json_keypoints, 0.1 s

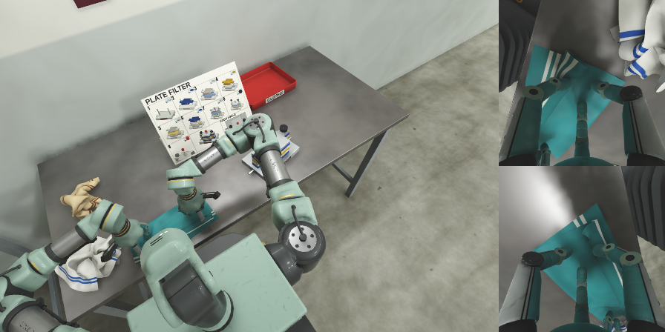R 410 -64 28, 0 0 -100, -53 85 0, 37, tips 0 -25 147, 24 14 147, -24 14 146. L 415 160 28, 0 1 -100, 47 88 1, 37, tips 0 25 147, 24 -14 147, -24 -13 147. Base. Camera -62 -46 913, 50 -27 -82, -54 -84 -5
{"right": {"points": [410.6, -64.2, 148.3, 425.3, -88.7, 28.3, 394.9, -40.0, 28.3], "thumb": [0.0, -24.9, 146.6], "index": [24.0, 13.9, 146.6], "middle": [-23.8, 13.6, 146.5]}, "left": {"points": [414.7, 159.3, 148.3, 428.3, 185.3, 28.5, 401.5, 134.8, 28.1], "thumb": [0.0, 24.8, 146.6], "index": [24.0, -13.9, 146.6], "middle": [-23.7, -13.4, 146.7]}, "base": [0.0, 0.0, 0.000]}

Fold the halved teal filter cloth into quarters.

{"right": {"points": [410.1, -64.5, 142.1, 422.6, -83.7, 22.0, 397.9, -44.8, 22.1], "thumb": [0.0, -19.9, 146.6], "index": [20.0, 10.9, 146.6], "middle": [-19.8, 11.6, 146.5]}, "left": {"points": [414.6, 159.0, 142.0, 425.9, 180.3, 22.2, 404.4, 139.4, 21.8], "thumb": [0.0, 19.8, 146.6], "index": [20.1, -10.9, 146.6], "middle": [-18.7, -11.4, 146.7]}, "base": [-0.1, 0.0, 0.000]}
